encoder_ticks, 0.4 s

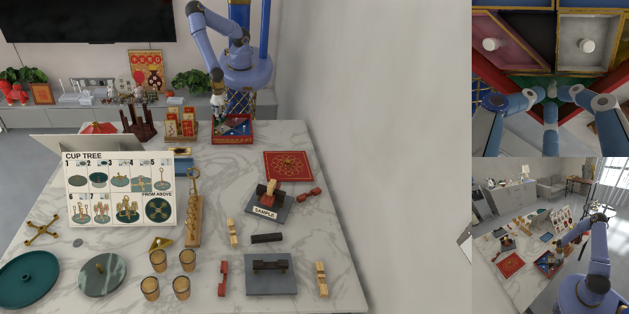R joints 61 52 46 126 111 -35 -69, 391 -124 63, -1 4 -100, 27 -96 -4, 15, tips 0 -16 146, 15 9 146, -11 7 146. Torso joints 583. Base. Camera 1887 -84 1027, -76 3 -64, 3 100 0
2745,2641,2567,3480,3307,1645,1265,15,0,-16,146,15,9,146,-11,7,146,583,0,0,2048

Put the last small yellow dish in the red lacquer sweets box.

2842,2531,2749,3509,3466,1544,1094,38,0,-27,146,24,14,146,-23,14,146,583,0,0,2048
